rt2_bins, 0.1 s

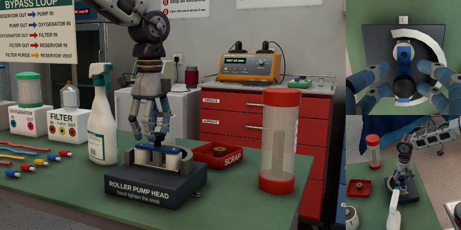R 655 -204 141, 0 -1 -100, 100 2 0, 39, tips 18 -27 147, 18 28 147, -18 27 147, -18 -27 146. Base. Camera -42 -623 352, 87 45 -20, 46 -89 0

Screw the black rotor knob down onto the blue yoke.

0 126 127 128 127 129 174 177 128 128 128 128 128 128 128 128 128 128 128 128 128 128 128
